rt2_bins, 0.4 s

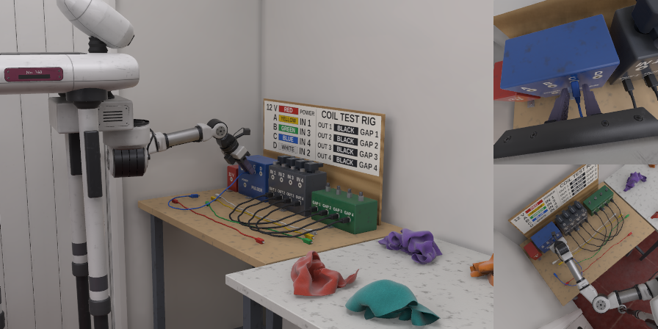R 803 431 119, 63 13 -77, 20 -98 0, 26. Base. Camera -157 -1826 617, 38 90 -19, 92 -39 0

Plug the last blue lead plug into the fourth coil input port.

0 117 128 145 128 128 126 195 128 128 128
